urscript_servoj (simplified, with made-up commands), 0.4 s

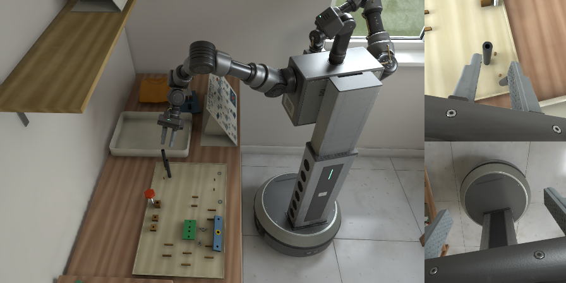R joints 123 11 -110 130 -59 17 -153, 377 -87 995, 0 0 -100, 0 -100 0, 110. L joints 16 128 -70 111 -67 -3 48, -3 760 994, -55 34 -76, 60 79 -8, 32. Torso joints 700. Base. Camera -1019 742 2063, 67 -12 -73, -20 -98 -2
right: servoj([2.1455, 0.1935, -1.9209, 2.2607, -1.0376, 0.2953, -2.6655])
right: rq_move(0)
left: servoj([0.2708, 2.2290, -1.2236, 1.9336, -1.1651, -0.0531, 0.8428])
left: rq_move(180)
set_torso([0.700])
set_base([0.000, 0.000, 0.0000])

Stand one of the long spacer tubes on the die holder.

right: servoj([2.1449, 0.1943, -1.9220, 2.2600, -1.0378, 0.2948, -2.6676])
left: servoj([0.2963, 2.1544, -1.3950, 1.8894, -1.1004, -0.1877, 0.9515])
